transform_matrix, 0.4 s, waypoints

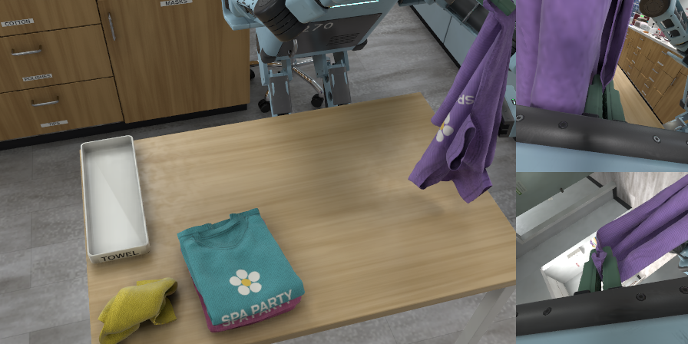R 658 72 1308, 75 54 -39, -45 -2 -89, 5. L 620 90 1035, -25 -97 -7, -97 25 0, 3. Base. Camera 1364 -533 1828, -64 16 -75, 24 97 1
right matrix: 0.488 -0.454 0.745 0.658 -0.843 -0.024 0.537 0.072 -0.226 -0.891 -0.395 1.308; gripper: 0.005
left matrix: -0.020 -0.968 -0.251 0.620 -0.070 0.252 -0.965 0.090 0.997 -0.002 -0.072 1.035; gripper: 0.003
base: 0.000 0.000 0.000

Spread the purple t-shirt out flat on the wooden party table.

right matrix: 0.489 -0.455 0.744 0.659 -0.843 -0.026 0.538 0.071 -0.225 -0.890 -0.396 1.308; gripper: 0.006
left matrix: -0.021 -0.968 -0.251 0.620 -0.070 0.252 -0.965 0.089 0.997 -0.003 -0.073 1.035; gripper: 0.002
base: 0.000 -0.001 0.000
